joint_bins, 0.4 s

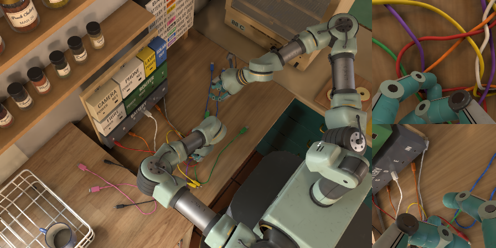R joints 117 56 -124 128 -135 54 46, 521 -210 169, 58 27 -77, -69 -33 -64, 31, tips 0 28 103, 18 10 147, -18 11 147. L joints 91 5 -110 105 -133 94 100, 442 -19 14, 19 10 -98, 88 42 22, 11, tips 0 -27 100, 7 -1 145, -6 -3 145. Torso joints 382. Base. Camera 148 435 1333, 27 -36 -89, -77 -64 2

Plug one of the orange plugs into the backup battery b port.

128 128 128 128 128 128 128 56 128 128 128 128 128 128 128 128 128 128 128 128 128 128 128 128 19 128 128 129 128 128 128 128 130 128 128 128 128 128
